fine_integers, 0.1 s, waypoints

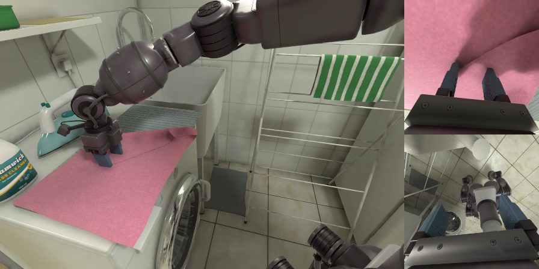R 453 73 1070, 0 0 -100, 0 -100 0, 94. L -478 625 878, 0 -1 -100, 67 74 -1, 46. Camera -451 108 1260, 39 72 -58, 87 -49 -2
45327,7299,106969,-31415,15,9,9400,-47821,62526,87820,11215,29334,-117,4597

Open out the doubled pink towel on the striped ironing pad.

45332,7303,106962,-31416,14,7,9400,-47795,62615,87669,11072,29379,-18,3598
